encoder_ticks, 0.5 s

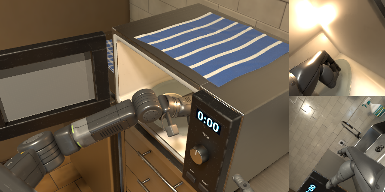R joints 56 25 -46 131 -7 -67 141, 512 -9 1142, 55 83 10, 83 -56 7, 96, tips 15 -12 123, 21 106 124, 4 106 125, -13 107 122, -28 104 102. L joints 60 47 -37 87 53 -39 10, 694 284 972, 55 -17 -82, -78 24 -58, 0, tips 21 -44 80, 18 -44 123, 6 -44 74, -10 -40 66, -22 -39 60. Torso joints 225. Camera 113 -165 1589, 48 64 -60, 81 -59 1
2683,2333,1522,3536,1968,1285,3649,96,15,-12,123,21,106,124,4,106,125,-13,107,122,-28,104,102,2725,2578,1625,3033,2646,1606,2159,0,21,-44,80,18,-44,123,6,-44,74,-10,-40,66,-22,-39,60,225

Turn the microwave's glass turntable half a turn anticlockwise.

2683,2332,1522,3536,1969,1285,3648,96,15,-12,123,21,106,124,4,106,125,-13,107,122,-28,104,102,2751,2559,1607,2972,2717,1632,2075,0,21,-44,80,18,-46,124,6,-43,75,-10,-40,66,-22,-39,60,224
